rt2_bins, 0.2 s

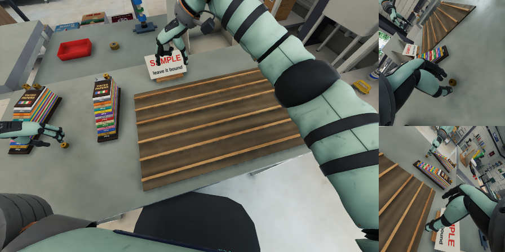R 544 133 152, 0 0 -100, -16 99 0, 50, tips 13 -3 104, 12 82 105, 5 36 62. L 275 473 43, 0 0 -100, -61 80 0, 25, tips 13 -21 105, 20 -58 106, 5 -58 105. Base. Head 9 49. Camera 177 14 423, 48 10 -87, 15 -99 -3

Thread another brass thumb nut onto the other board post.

0 128 128 128 128 128 128 98 128 128 128 128 128 128 128 128 128 129 123 119 128 128 128 175 128 128 128 128 128 128 128 128 128 128 128 128 128 128
